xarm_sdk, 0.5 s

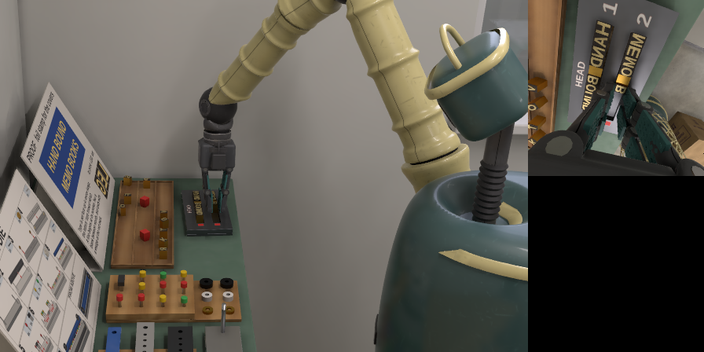R 604 -456 43, -4 15 -99, -94 -33 -1, 16. Base. Camera 214 1326 997, 14 -89 -43, -98 -18 5
arm.set_servo_cartesian([604.3, -456.4, 43.0, -179.2, 8.9, -70.7])
arm.set_gripper_position(121)
base.move(0.0, 0.0, 0.0)

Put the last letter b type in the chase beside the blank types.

arm.set_servo_cartesian([604.8, -457.6, 41.6, -179.7, 8.9, -70.8])
arm.set_gripper_position(1)
base.move(0.1, 0.0, 0.0)
